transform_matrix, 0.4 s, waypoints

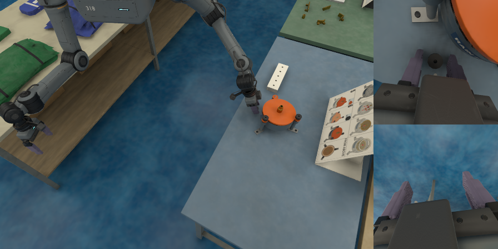R 483 -325 120, 9 10 -99, -99 -9 -9, 94. L 100 652 20, 2 42 -91, 100 -5 0, 46. Base. Camera 892 448 1041, -53 -12 -84, -15 99 -5
right matrix: 0.100 -0.991 0.085 0.483 -0.990 -0.091 0.105 -0.325 -0.096 -0.095 -0.991 0.120; gripper: 0.094
left matrix: 0.045 0.999 0.020 0.100 0.908 -0.049 0.417 0.652 0.418 -0.001 -0.909 0.020; gripper: 0.046
base: 0.000 0.000 0.000

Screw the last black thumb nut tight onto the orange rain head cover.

right matrix: 0.100 -0.991 0.085 0.483 -0.990 -0.091 0.105 -0.325 -0.096 -0.095 -0.991 0.119
left matrix: 0.046 0.999 0.021 0.100 0.907 -0.050 0.418 0.653 0.418 0.000 -0.908 0.019; gripper: 0.006
